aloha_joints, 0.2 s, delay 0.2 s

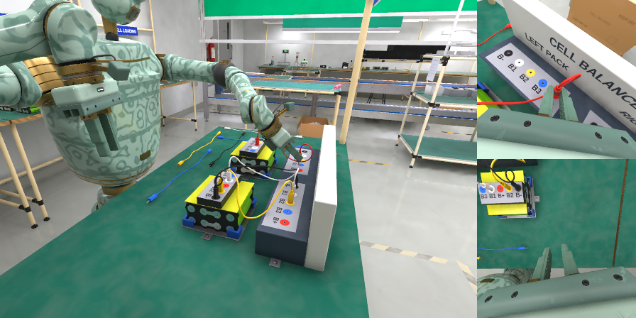R joints 129 84 -95 132 144 -121 80, 370 -348 249, 15 3 -99, 19 -98 0, 21. L joints 101 -3 -108 57 83 -94 127, 695 51 121, 60 35 -72, 50 -87 0, 13. Torso joints 267. Base. Camera 752 -695 431, -29 86 -41, 95 32 1
[1.759, -0.045, -1.877, 0.990, 1.444, -1.640, 2.216, 0.11, 2.258, 1.465, -1.665, 2.308, 2.516, -2.118, 1.395, 0.19, 0.267, 0.000, 0.000, 0.000]

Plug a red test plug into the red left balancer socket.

[1.743, -0.050, -1.882, 0.979, 1.430, -1.628, 2.214, 0.00, 2.257, 1.465, -1.665, 2.307, 2.515, -2.117, 1.394, 0.19, 0.267, 0.000, 0.000, 0.000]
